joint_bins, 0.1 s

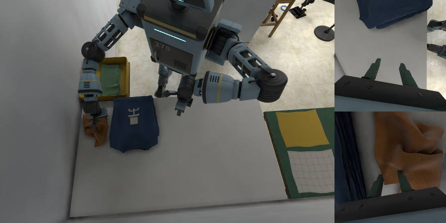R joints 77 29 -89 58 74 -72 -9, 564 -276 48, 3 -6 -100, 66 -75 6, 39. L joints 128 46 -118 130 -86 72 -3, 355 193 290, 13 1 -99, -98 -11 -13, 52. Torso joints 511. Base. Camera 679 267 1114, -32 -15 -94, -45 89 1

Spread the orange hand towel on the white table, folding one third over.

128 128 128 128 128 128 128 108 128 128 128 128 128 128 128 120 128 128 128 128
